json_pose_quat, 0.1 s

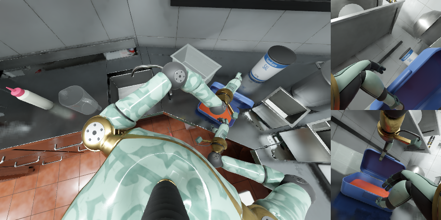R 374 -113 926, 58 26 -77, 81 -29 51, 28, tips 13 19 104, 17 60 105, 4 60 105. L 529 -82 1032, 64 -7 -76, -76 8 -65, 81, tips 13 10 103, 18 -89 104, 3 -90 105. Camera 106 27 1472, 33 20 -92, 52 -86 0
{"right": {"position": [0.374, -0.113, 0.926], "rotation": [0.084, 0.736, 0.588, 0.325], "gripper": 0.028, "thumb": [0.013, 0.019, 0.104], "index": [0.017, 0.060, 0.105], "middle": [0.004, 0.060, 0.105]}, "left": {"position": [0.529, -0.082, 1.032], "rotation": [0.231, -0.627, 0.699, -0.255], "gripper": 0.081, "thumb": [0.013, 0.010, 0.103], "index": [0.018, -0.089, 0.104], "middle": [0.003, -0.090, 0.105]}}

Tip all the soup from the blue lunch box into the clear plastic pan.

{"right": {"position": [0.376, -0.112, 0.924], "rotation": [0.083, 0.735, 0.588, 0.326], "gripper": 0.029, "thumb": [0.013, 0.019, 0.105]}, "left": {"position": [0.530, -0.083, 1.031], "thumb": [0.013, 0.008, 0.104], "middle": [0.003, -0.089, 0.105]}}
